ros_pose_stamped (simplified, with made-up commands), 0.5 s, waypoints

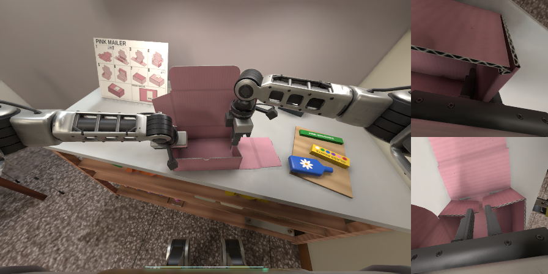R 440 -106 79, 1 1 -100, -100 -4 -1, 22. L 445 117 25, 41 1 -91, -3 100 0, 16. Base. Head 0 49. Camera 116 0 458, 66 0 -75, 0 -100 0
right_pose: {position: {x: 0.4403, y: -0.1064, z: 0.0793}, orientation: {x: -0.721, y: 0.693, z: -0.002, w: 0.006}}
right_gripper: {position: 0.0218}
left_pose: {position: {x: 0.4449, y: 0.1165, z: 0.0247}, orientation: {x: -0.016, y: 0.978, z: 0.002, w: 0.209}}
left_gripper: {position: 0.0164}
base: {forward: 0.0000, left: 0.0000, turn_left: 0.000}
head: {pan: -0.001, tilt: 0.849}

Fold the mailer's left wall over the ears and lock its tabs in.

right_pose: {position: {x: 0.4399, y: -0.1084, z: 0.0690}, orientation: {x: -0.721, y: 0.693, z: 0.001, w: -0.001}}
right_gripper: {position: 0.0232}
left_pose: {position: {x: 0.4456, y: 0.1215, z: -0.0031}, orientation: {x: -0.013, y: 0.975, z: 0.013, w: 0.221}}
left_gripper: {position: 0.0163}
base: {forward: 0.0001, left: 0.0000, turn_left: 0.000}
